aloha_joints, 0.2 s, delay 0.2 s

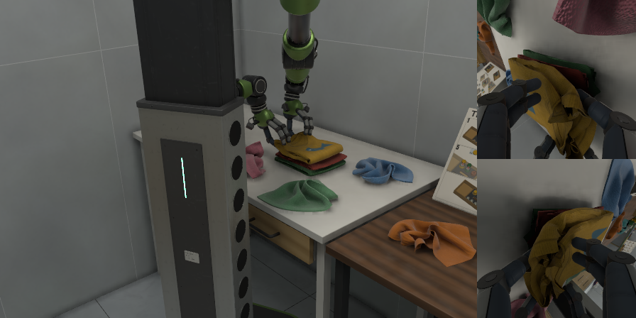R joints -21 41 31 12 -84 134, 533 -63 851, -48 -50 -72, -15 -76 63, 43, tips 0 -31 146, 12 29 147, -12 29 147. L joints -21 -1 93 4 -81 -96, 425 -25 851, -17 -68 -72, 45 59 -67, 43, tips 0 31 145, 12 -29 147, -12 -29 147. Torso joints 715. Base. Camera -1097 -645 1479, 82 43 -38, 45 -89 -5
[-0.374, -0.016, 1.630, 0.070, -1.412, -1.668, 0.34, 0.000, 0.031, 0.145, 0.012, -0.029, 0.147, -0.012, -0.029, 0.147, -0.374, 0.717, 0.537, 0.202, -1.474, 2.342, 0.34, 0.000, -0.031, 0.146, 0.012, 0.029, 0.147, -0.012, 0.029, 0.147, 0.715, 0.000, 0.000, 0.000]

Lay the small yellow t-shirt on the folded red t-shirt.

[-0.302, -0.015, 1.646, 0.082, -1.435, -1.738, 0.40, 0.000, 0.038, 0.147, 0.012, -0.029, 0.147, -0.012, -0.029, 0.147, -0.413, 0.802, 0.397, 0.212, -1.411, 2.366, 0.35, 0.000, -0.031, 0.145, 0.012, 0.028, 0.146, -0.012, 0.029, 0.147, 0.715, 0.000, 0.000, 0.000]
